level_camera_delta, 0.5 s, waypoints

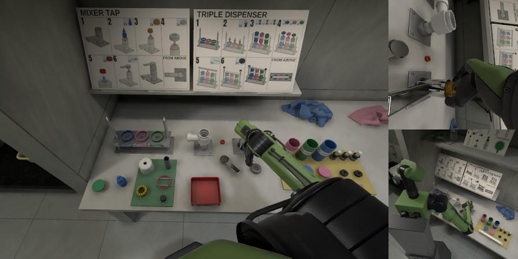R 237 668 485, 49 75 46, -67 -2 74, 28, tips 15 17 124, 15 77 126, 6 43 74, -10 40 66. Base. Head -25 53. Camera 787, 0 80 60, 100 0 0

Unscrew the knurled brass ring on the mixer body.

R501498501484567531491t500505500i500493500m500500500r500499500 B500500500
